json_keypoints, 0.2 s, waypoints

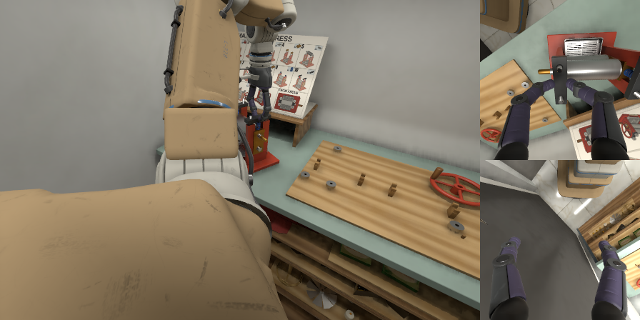R 347 -216 298, 0 0 -100, 0 100 0, 126, tips 0 -74 146, 0 74 147. L 208 687 198, 1 0 -100, -34 94 -1, 16, tips 0 17 145, 0 -15 145. Base. Head 80 36. Camera 46 89 478, 14 79 -59, 99 -17 0
{"right": {"points": [346.7, -216.0, 418.0, 346.6, -288.9, 298.0, 346.6, -142.8, 298.1], "thumb": [0.0, -74.4, 146.1], "index": [0.0, 73.7, 146.7]}, "left": {"points": [206.4, 687.6, 317.8, 201.4, 704.1, 197.7, 213.8, 670.2, 198.0], "thumb": [0.0, 17.4, 145.3], "index": [0.0, -15.3, 145.3]}, "base": [0.0, 0.0, 0.000], "head": [1.399, 0.632]}

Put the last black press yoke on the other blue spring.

{"right": {"points": [346.5, -216.0, 418.1, 346.4, -289.0, 298.2, 346.5, -142.9, 298.1]}, "left": {"points": [206.4, 687.6, 313.4, 203.9, 697.4, 193.4, 211.3, 677.1, 193.5], "thumb": [0.0, 3.6, 139.6], "index": [0.0, 5.5, 135.5]}}
